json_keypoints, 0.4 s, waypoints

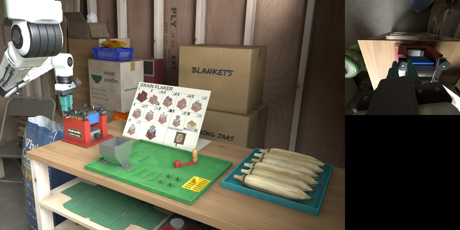R 731 390 163, 0 0 -100, 98 20 0, 26. Base. Camera -237 -798 544, 82 50 -27, 52 -85 2
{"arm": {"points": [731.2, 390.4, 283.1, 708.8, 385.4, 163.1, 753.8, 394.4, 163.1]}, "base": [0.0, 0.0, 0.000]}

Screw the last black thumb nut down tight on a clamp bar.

{"arm": {"points": [731.2, 389.7, 283.7, 723.0, 395.5, 163.7, 738.7, 383.1, 163.7]}}
